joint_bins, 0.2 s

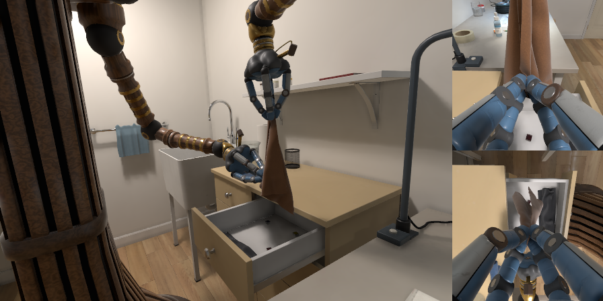R joints 60 88 -95 139 84 -96 -56, 462 -251 472, 0 -14 -99, -70 71 -10, 1, tips 0 -8 180, 11 3 183, 0 12 181, -12 -1 183. L joints 57 36 -118 100 -69 29 -129, 460 -191 266, -1 -98 -20, -70 -14 70, 0, tips 0 7 182, 11 -3 184, 1 -13 184, -12 1 182. Torso joints 462. Base. Camera 0 -781 494, 48 86 -18, 86 -50 -7

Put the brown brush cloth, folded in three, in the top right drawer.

128 128 128 128 128 128 128 0 128 128 128 128 128 128 128 128 128 128 128 128 128 128 128 128 128 128 128 0 128 139 132 142 128 134 128 115 134 116 128 134 128 128 128 128
